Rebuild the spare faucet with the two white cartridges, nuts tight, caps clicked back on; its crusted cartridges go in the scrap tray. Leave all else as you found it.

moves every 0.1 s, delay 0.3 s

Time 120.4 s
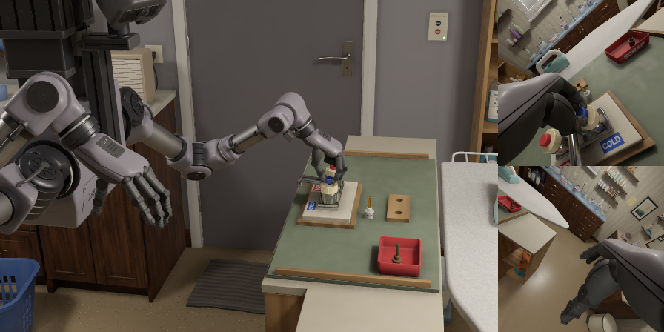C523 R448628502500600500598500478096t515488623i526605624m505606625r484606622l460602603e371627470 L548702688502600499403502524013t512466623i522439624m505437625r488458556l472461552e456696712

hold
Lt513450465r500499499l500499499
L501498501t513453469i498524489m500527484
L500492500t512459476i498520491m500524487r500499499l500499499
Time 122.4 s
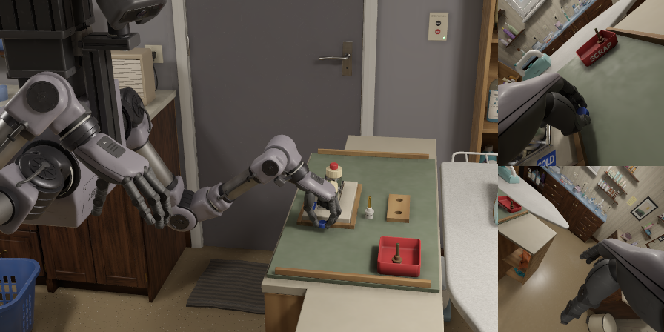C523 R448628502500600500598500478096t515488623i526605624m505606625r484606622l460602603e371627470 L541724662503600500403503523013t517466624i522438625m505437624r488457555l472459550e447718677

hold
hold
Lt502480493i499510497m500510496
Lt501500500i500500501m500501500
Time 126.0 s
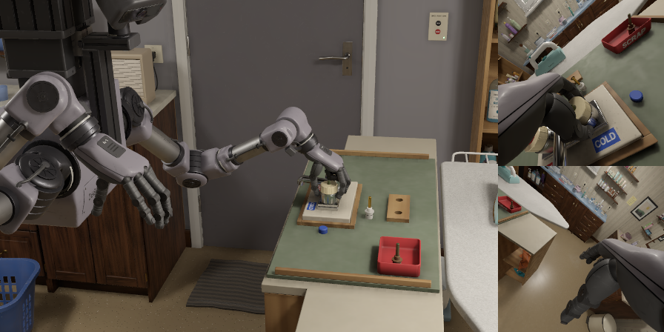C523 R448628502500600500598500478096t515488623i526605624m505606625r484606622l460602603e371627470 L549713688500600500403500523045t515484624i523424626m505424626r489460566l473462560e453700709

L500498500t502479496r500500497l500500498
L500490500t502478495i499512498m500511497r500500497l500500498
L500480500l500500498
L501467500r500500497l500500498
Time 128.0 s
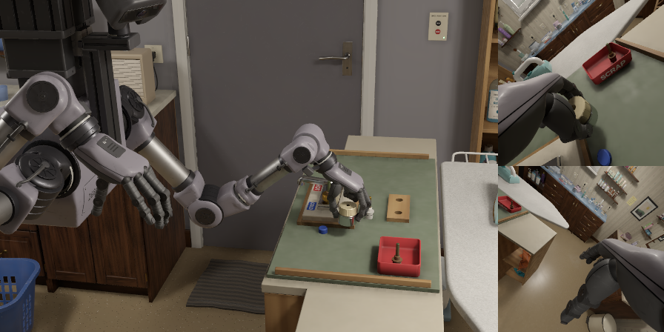C523 R448628502500600500598500478096t515488623i526605624m505606625r484606622l460602603e371627470 L557718656500600500403500523042t514482624i523425625m505425625r488458556l472461551e465710665

hold
hold
hold
hold
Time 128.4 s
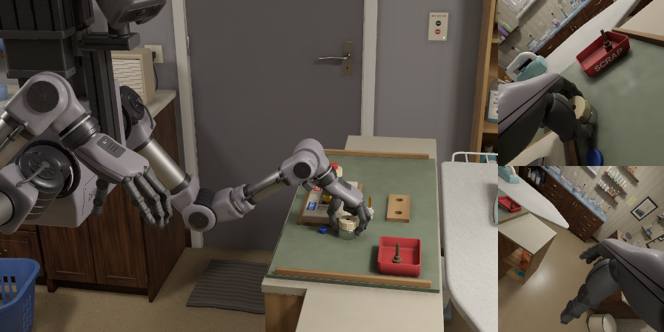C523 R448628502500600500598500478096t515488623i526605624m505606625r484606622l460602603e371627470 L557724656500600500403500523042t514482624i523425625m505425625r488457556l472460551e462711666

Lt501489498i500506499m500506499
Lt499500500i500501500m500501500
Lt500501500i500499500m500499500
hold
Lt501500500i500499500m500499500
Li500499500m500499500
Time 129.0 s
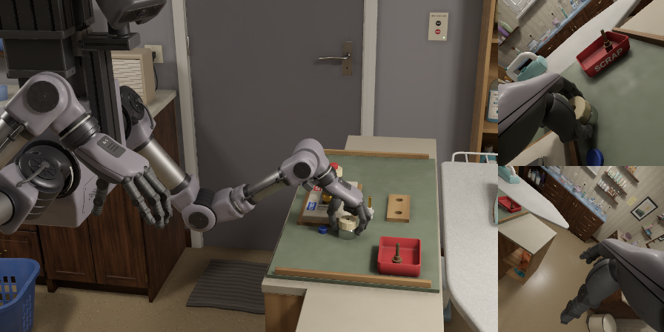C523 R448628502500600500598500478096t515488623i526605624m505606625r484606622l460602603e371627470 L557724656500600500403500523045t514484624i523424625m505424625r488457556l472460551e462711666

L500496500t500504500i500495500m500495500
L500490500t500506500i501494500m500494500r500502504l500502504
L500479501t500505500m500496500r500501505l501503505
L499469503t501502500r500501505l501502506
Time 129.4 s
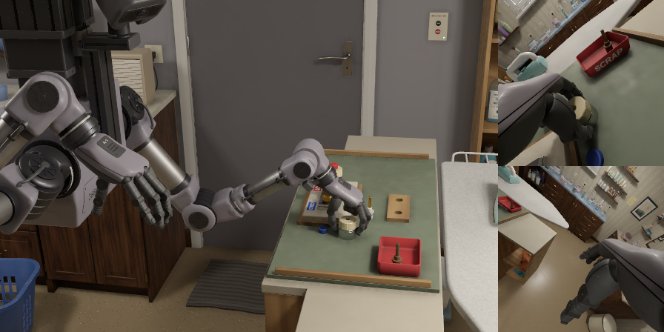C523 R448628502500600500598500478096t515488623i526605624m505606625r484606622l460602603e371627470 L557723656500600500403500523049t514485624i523422625m505421625r488457556l472460551e462711666

L498459509r500501505l500501504
L496457515500501500500r500501505l500500503
L494464520500504500500r500501504
L493476521500508500500
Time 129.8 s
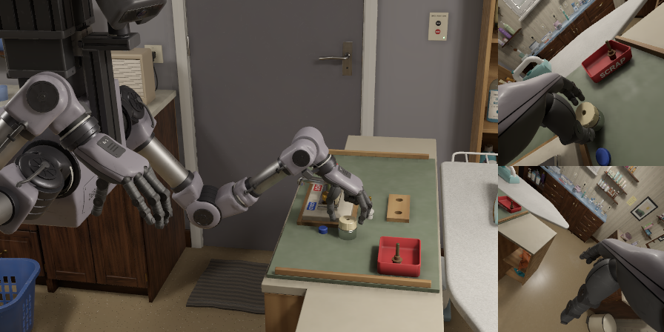C523 R448628502500600500598500478096t515488623i526605624m505606625r484606622l460602603e371627470 L557711657500600500403500523057t515490624i524417625m505418625r489459562l473463558e467708667

L493486520500513501500
L495492518500516501500
L495496519500517500500
L494498521499517500500
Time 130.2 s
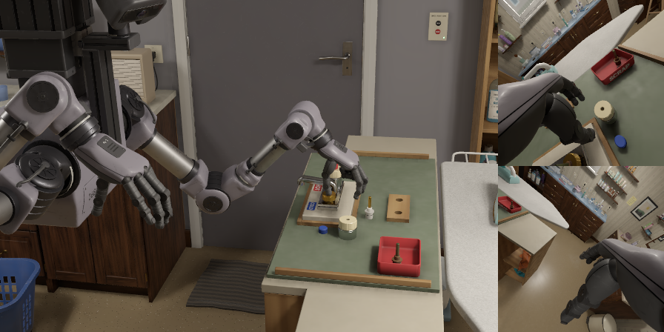C523 R448628502500600500598500478096t515488623i526605624m505606625r484606622l460602603e371627470 L555700666500600500406500533057t515490624i524417625m505418625r489460566l473463559e470703681

L492499525499516500500
L491500529499517500500
L490500530500517500500
L491500528500516500500
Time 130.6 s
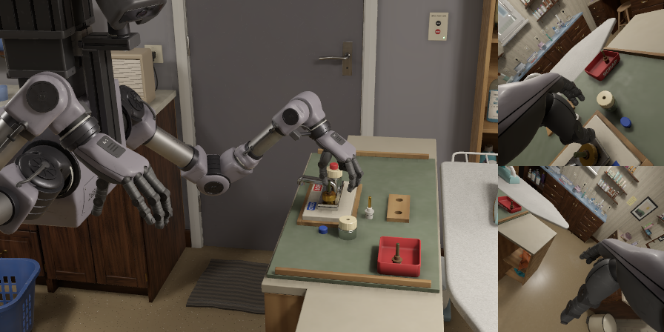C523 R448628502500600500598500478096t515488623i526605624m505606625r484606622l460602603e371627470 L552698675500600500417500555057t515490624i524417625m505418625r489460566l473462559e468697699

L493500522499512500500
L495500516499508500500
hold
hold
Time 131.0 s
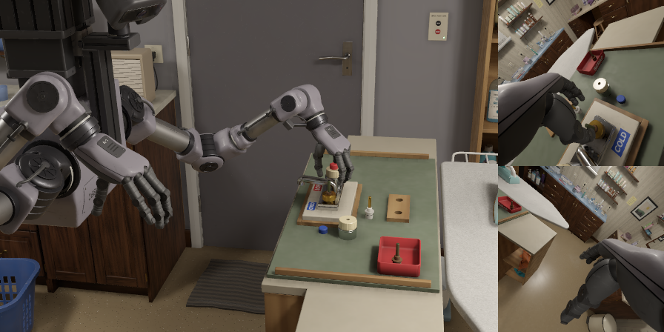C523 R448628502500600500598500478096t515488623i526605624m505606625r484606622l460602603e371627470 L549698686500600500431500572057t515490624i524417625m505418625r489460566l473462559e463688715

L500501500
hold
hold
hold
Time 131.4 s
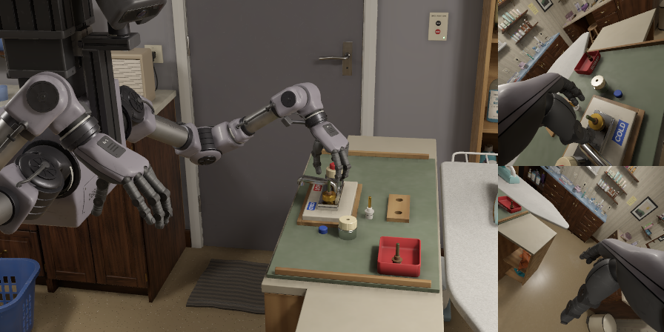C523 R448628502500600500598500478096t515488623i526605624m505606625r484606622l460602603e371627470 L549698688500600499433501574057t515490624i524417625m505418625r489460566l473462559e462686717

L500511500t500498500i500502500m500502500
L499522501t500494500i500505500m500505500
L499529501m500505500
L500528501t500495500i500505500m500505500
L500524500t500496500i500505500m500505500
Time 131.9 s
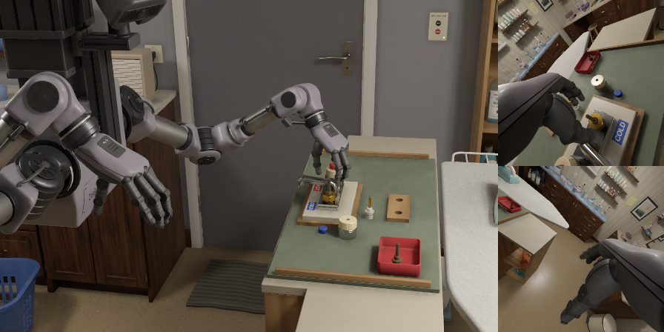C523 R448628502500600500598500478096t515488623i526605624m505606625r484606622l460602603e371627470 L549701688500600499433500574055t515489624i524418625m505419625r489460566l473463559e461688717

L499517500t500496500i500505500m500505500
L500509500t500496500i500505500m500505500
L500503500t500496500i500505500m500505500
Lt500496500i500505500m500500499
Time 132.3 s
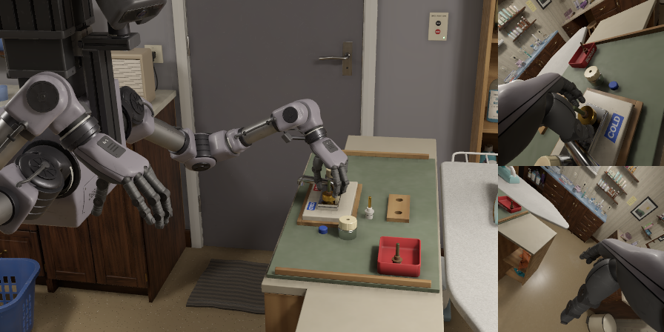C523 R448628502500600500598500478096t515488623i526605624m505606625r484606622l460602603e371627470 L548712688500600499433500574042t515482624i523425625m505426625r489460566l473462559e458691716

Lt500496500i500501500m500499500
Lt500496500
Lt500491498i499507498m500505499
Lt503469489i498519494m500517494r500500498l500500498
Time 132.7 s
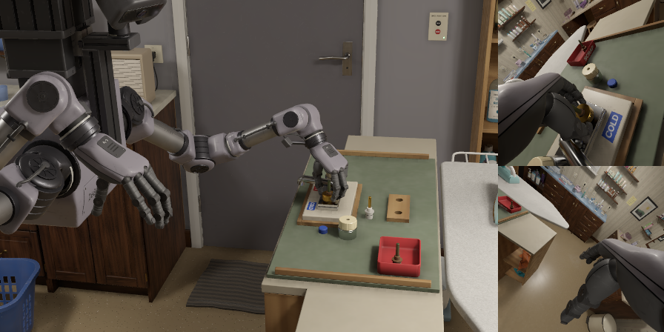C523 R448628502500600500598500478096t515488623i526605624m505606625r484606622l460602603e371627470 L548714688500600499433500574034t515477624i523428626m505428625r489460566l473462559e458692715

L500500500500499500500t506452475i498530489m500526488r500500497
L500500500500491500500t507450473i497530489m500526488r500500497l500500497
L500499500500481500500t507457479i498526491m500522491r500500497
L500499500500474500500t507462483i498523492m500518492r500500497l500500498
L500500501500470500500m500519492r500500497l500500498
L500500501500468500500r500499497l500500498
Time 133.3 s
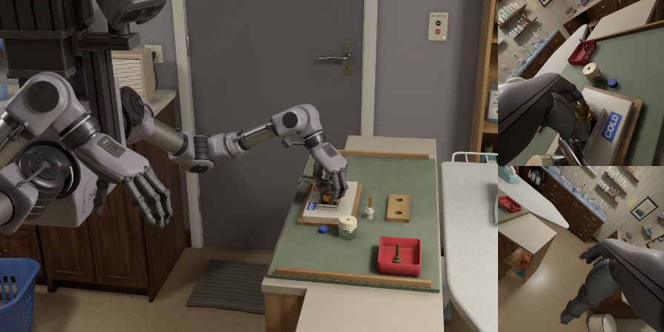C523 R448628502500600500598500478096t515488623i526605624m505606625r484606622l460602603e371627470 L548714688500600499427500568029t513474624i523430625m505430625r489460563l473462556e456693716

L500500500501467500500
L500500500501467500500r500499497l500499498
L500499501500470500500
L500499501500481500500r500499498l500499498
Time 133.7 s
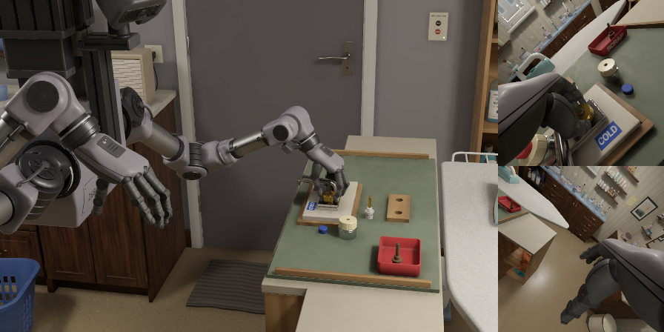C523 R448628502500600500598500478096t515488623i526605624m505606625r484606622l460602603e371627470 L548714688500600499405500531029t514474624i523430625m505430625r488459559l473462554e453700710

L500500501501493500500l500499499
Lr500499499l500499499
Lt507457479i498526491m500521491l500499499
Lt508453474i498529489m500524489l500499499
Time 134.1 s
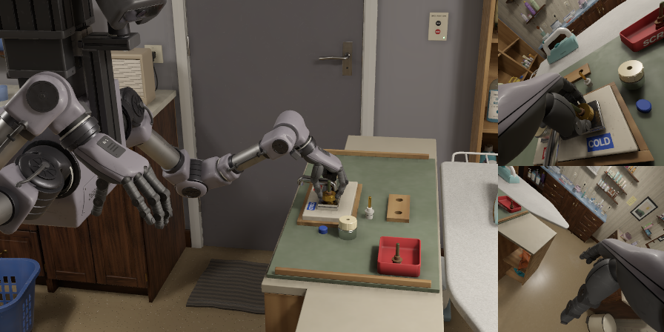C523 R448628502500600500598500478096t515488623i526605624m505606625r484606622l460602603e371627470 L548714688500600499400500497029t515474624i523430625m505430625r488458556l473461552e454705701

Lt509449469i497532487m500526487
hold
hold
Lt504471489i499517495m500514495
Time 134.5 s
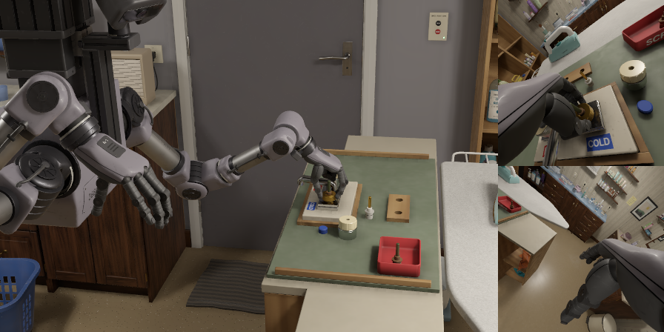C523 R448628502500600500598500478096t515488623i526605624m505606625r484606622l460602603e371627470 L548714688500600500400500496029t515474624i523430625m505431625r488457555l472460551e454705701

L500500501500500500500t500501500i500501500m500501500
Li500499500m500499500
L500500501500503500500
L500499501500515500500t500499500i500499500
L503498503500526500500t500500499m500499500
L511498512500521500500t500503500i500496500m500496500
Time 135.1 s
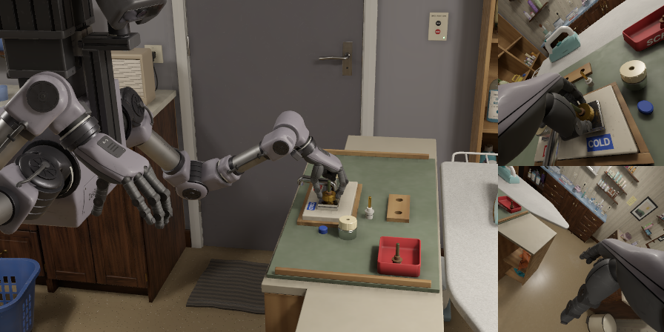C523 R448628502500600500598500478096t515488623i526605624m505606625r484606622l460602603e371627470 L548714688500600500400500496033t515476624i523428625m505429625r488457555l472460550e454705702

L517498517
L510499493t500502500i500498500m500499500
L496500466t500500499i500501500m500501500
L480501470i500503500m500502500r500501502l500501501
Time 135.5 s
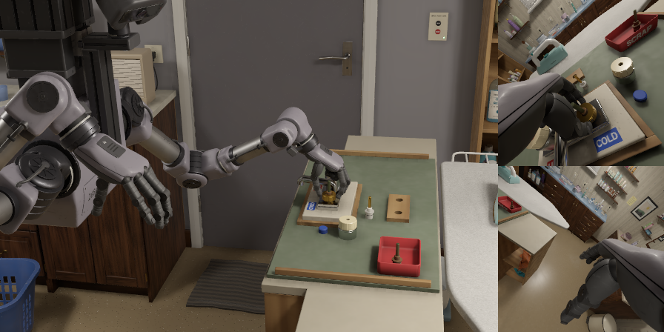C523 R448628502500600500598500478096t515488623i526605624m505606625r484606622l460602603e371627470 L551713691500600500403500522039t515480624i523425625m505426625r488457555l472460550e455698710

L474501493t507492500
L483500527t503496500r500501503l500501503
L501500540t501500501
L517501531t499501500m500510498
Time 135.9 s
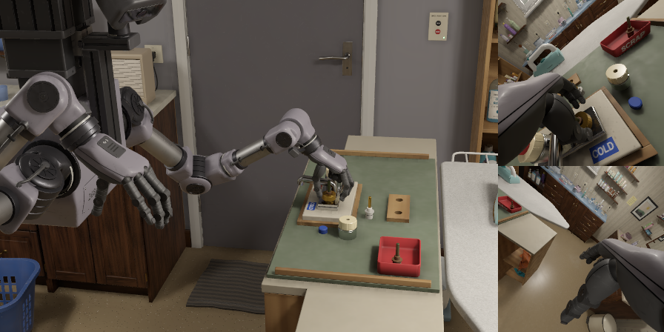C523 R448628502500600500598500478096t515488623i526605624m505606625r484606622l460602603e371627470 L548713684501600500403501523041t514482623i523426625m505427625r488458556l472460551e452702708

L524501506t499501500i499510499
L515500472i500503499m500501500r500501503l500501502
L498500457t500499501m500499501r500501505l500501504
L480501470i500499500r500501505
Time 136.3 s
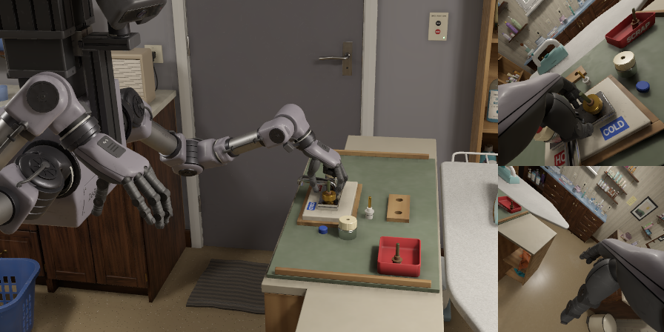C523 R448629503500600500598500478096t515488623i526605624m505606625r484606622l460602603e371627470 L550713696500600500403500523039t515481624i523426626m505428625r488458559l473461554e454697713

L474500494t506491500m500499500
L483500527l500500501
L501501541t500499499
L517501531t499501500m500510498
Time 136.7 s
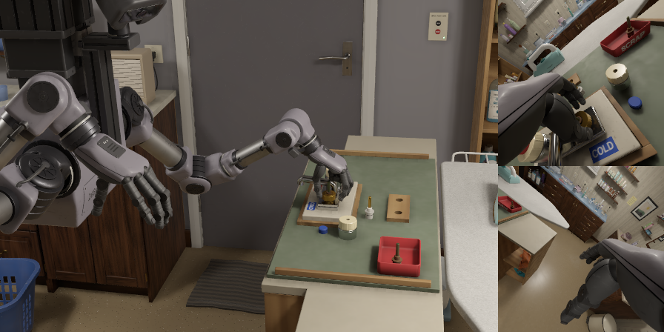C523 R448628502500600500598500478096t515488623i526605624m505606625r484606622l460602603e371627470 L548713684501600500403501523040t514482625i523427625m505427626r489460564l473462557e452702708

L524501506i499509499
L517500472i500503500m500501500r500500501l500500501
L499500456i500500501m500499500
L480500471t503497500i500499500r500500501
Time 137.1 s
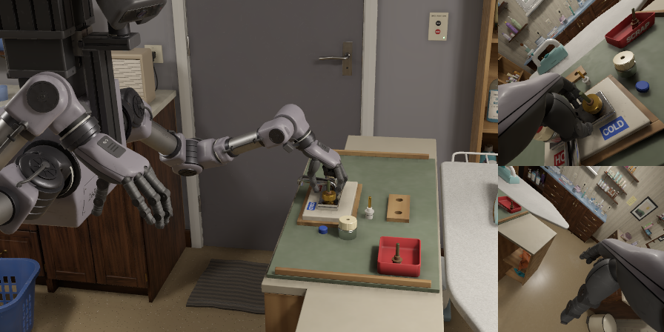C523 R448629503500600500598500478096t515488623i526605624m505606625r484606622l460602603e371627470 L550713696500600500403500523038t515480624i523426625m505427625r489460564l473462558e454697713

L474500494t507491500
L484500527t502496500
L501501541m500503500
L517501531m500510499
